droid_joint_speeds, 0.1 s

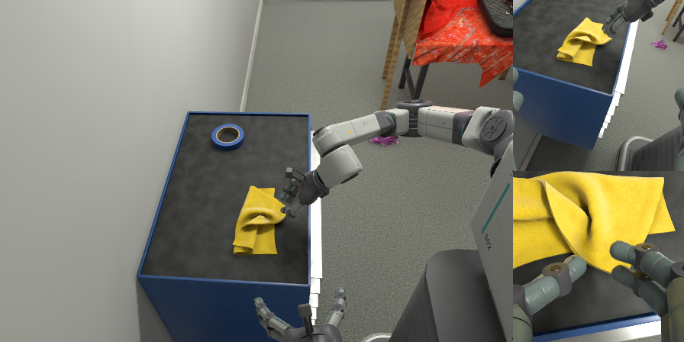R joints 29 54 -27 124 -145 91 -44, 510 -270 1039, 57 -12 -81, -12 -99 6, 20, tips 0 -19 143, 12 17 145, -12 18 145. L joints 29 18 -4 132 80 -99 75, 468 95 1227, 18 -85 -50, -97 -23 6, 126, tips 0 75 145, 12 -74 147, -12 -74 147. Torso joints 347. Camera 481 412 1935, 10 -66 -74, -99 -9 -5

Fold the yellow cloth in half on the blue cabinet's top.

[0.36, -0.12, -0.53, -0.04, -0.45, 0.45, 0.53, 0.75, 0.000, 0.000, 0.000, 0.000, 0.000, 0.000, 0.000, 0.010, 0.000, 0.02, 0.00, 0.00, 0.00, 0.01, -0.01, 0.02, 0.00, 0.000, 0.000, 0.000, 0.000, 0.000, 0.000, 0.000, 0.000, 0.000, -0.007]
